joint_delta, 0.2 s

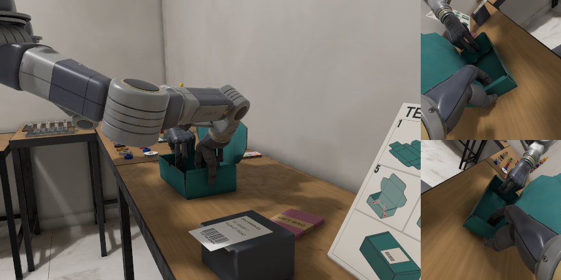R joints 39 70 -88 71 106 -68 -68, 515 -113 810, 1 2 -100, -3 100 2, 35, tips 14 25 124, 23 74 126, 6 75 126, -10 39 67, -21 38 58. L joints 40 53 -70 77 81 -77 -59, 503 107 798, 2 -1 -100, -8 100 -1, 7, tips 14 -33 124, 23 -54 124, 6 -54 124, -11 -44 55, -22 -42 51. Torso joints 514. Base. Camera 188 -967 1095, 36 91 -20, 93 -37 -3

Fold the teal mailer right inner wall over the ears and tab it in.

R497499500495501498499498t500500500i500497500m500499500r500501506l500500501 L499492498484503501493493t502489497i500500500m500501500r500500501l501501500 B500500500
